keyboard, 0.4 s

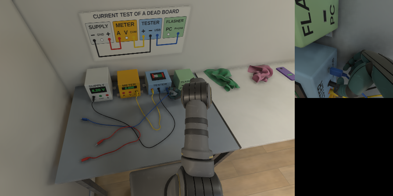R 124 651 623, -87 2 49, 0 100 -3, 11, tips 13 23 91, 14 56 92, 5 37 59. Base. Camera 700, 0 76 66, 100 0 0

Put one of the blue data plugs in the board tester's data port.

> a1 s1 x3 thumb 0 2 0 index 0 -3 -1 middle 0 -1 2
